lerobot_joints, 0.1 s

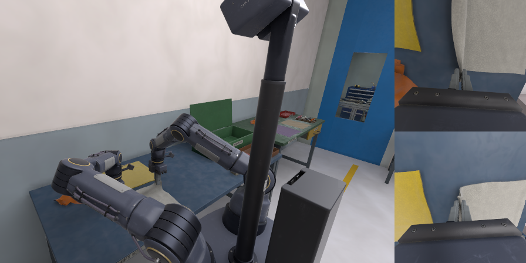R joints -31 75 -50 67 37 58 79, 596 -116 863, -2 4 -100, -100 3 2, 5. L joints 17 73 48 68 -69 73 -50, 589 116 863, -2 -3 -100, -100 3 2, 6. Torso joints 569. Base. Camera -239 452 1523, 66 -68 -33, -70 -71 6
{"right_j1.pos": -30.6, "right_j2.pos": 75.1, "right_j3.pos": -50.5, "right_j4.pos": 66.5, "right_j5.pos": 37.1, "right_j6.pos": 58.2, "right_j7.pos": 79.5, "right_grip.pos": 5, "left_j1.pos": 16.8, "left_j2.pos": 73.3, "left_j3.pos": 47.5, "left_j4.pos": 68.4, "left_j5.pos": -69.3, "left_j6.pos": 72.8, "left_j7.pos": -49.9, "left_grip.pos": 5, "t1.pos": 569.4, "forward.pos": 0.0, "left.pos": 0.0, "turn_left.pos": 0.0}

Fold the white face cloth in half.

{"right_j1.pos": -36.2, "right_j2.pos": 68.5, "right_j3.pos": -50.5, "right_j4.pos": 79.8, "right_j5.pos": 38.3, "right_j6.pos": 48.3, "right_j7.pos": 75.5, "right_grip.pos": 6, "left_j1.pos": 19.9, "left_j2.pos": 66.7, "left_j3.pos": 47.9, "left_j4.pos": 81.5, "left_j5.pos": -72.1, "left_j6.pos": 66.1, "left_j7.pos": -42.4, "left_grip.pos": 6, "t1.pos": 569.4, "forward.pos": 0.0, "left.pos": 0.1, "turn_left.pos": 0.0}
